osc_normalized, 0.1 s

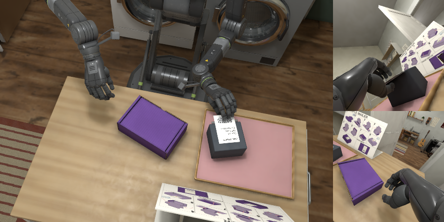R 536 -126 971, 0 35 -93, 97 22 8, 20, tips 15 30 124, 21 64 125, 4 64 125, -13 65 122, -27 67 109. L 496 290 900, 75 54 -37, -30 -22 -93, 20, tips 15 -31 123, 21 -66 125, 4 -66 125, -12 -67 121, -27 -69 109. Base. Camera 1121 166 1988, -48 -7 -87, -23 97 5

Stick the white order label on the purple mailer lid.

[0.000, 0.000, 0.000, 0.000, 0.000, 0.000, 0.58, 0.000, 0.000, 0.000, 0.000, 0.000, 0.000, 0.000, 0.000, 0.000, 0.000, 0.000, 0.000, 0.000, 0.000, 0.000, 0.000, 0.000, 0.000, 0.000, 0.000, 0.000, 0.50, 0.000, 0.000, 0.000, 0.000, 0.000, 0.000, 0.000, 0.000, 0.000, 0.000, 0.000, 0.000, 0.000, 0.000, 0.000, 0.000, 0.000, 0.000]
